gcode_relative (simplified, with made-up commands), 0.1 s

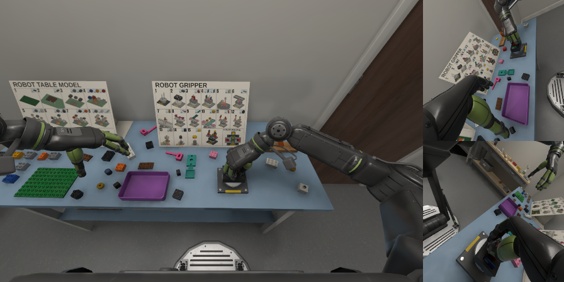R 366 -86 910, -3 5 -100, -25 97 5, 3, tips 15 38 124, 23 55 125, 6 57 124, -10 43 56, -22 42 51. L 338 304 1039, 0 0 -100, -63 77 0, 96, tips 15 12 123, 21 -106 124, 4 -106 125, -13 -107 122, -28 -104 102. Base. Head 0 49. Camera 100 1 1401, 66 0 -75, 0 -100 0

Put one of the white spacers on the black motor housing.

T1 G91 G1 X0.0 Y0.0 Z0.0 A0.0 B0.0 C0.0 S0.0
